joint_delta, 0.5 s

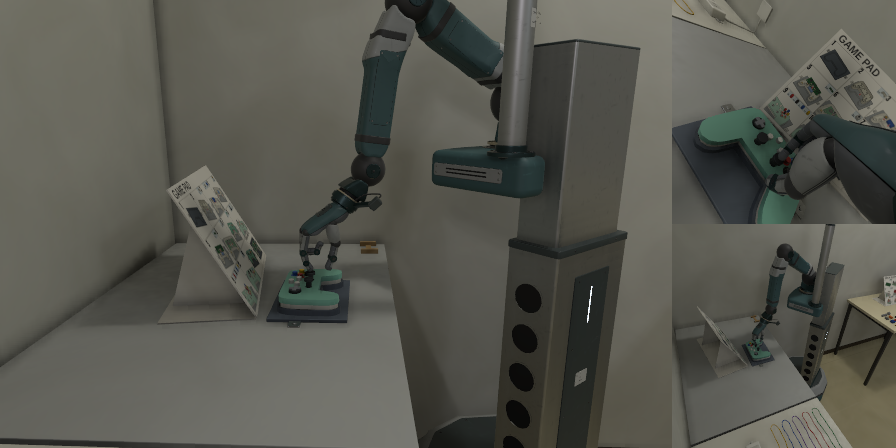R joints -71 47 125 -30 2, 202 456 853, -2 3 -100, 36 93 2, 14, tips 15 26 124, 15 66 124, 7 43 74. Torso joints 717. Base. Camera -640 974 1178, 81 -54 -23, -56 -83 -1

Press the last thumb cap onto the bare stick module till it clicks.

R517381518614502515t500491500i500510501m500500500 B500500500
